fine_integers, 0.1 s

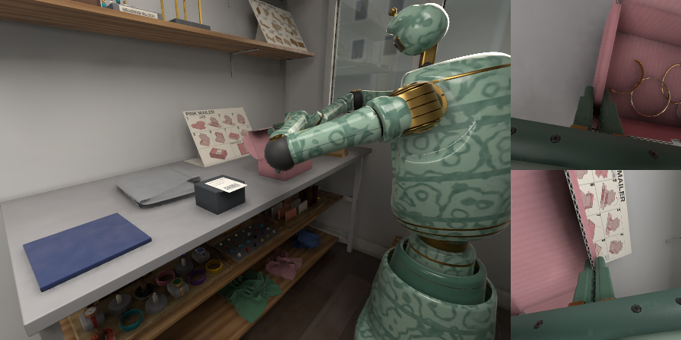R 686 -25 192, 99 -1 -16, 16 1 99, 2. L 552 136 46, 37 -1 -93, 0 -100 0, 9. Base. Camera 9 909 338, 63 -72 -30, -76 -65 -2
68560,-2450,19185,13246,13205,11149,228,55201,13623,4610,30813,-54,5886,901,0,0,0

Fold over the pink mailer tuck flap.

70196,-2531,17333,11448,11582,12134,45,55116,13635,4563,30773,-158,5943,0,3,-10,0
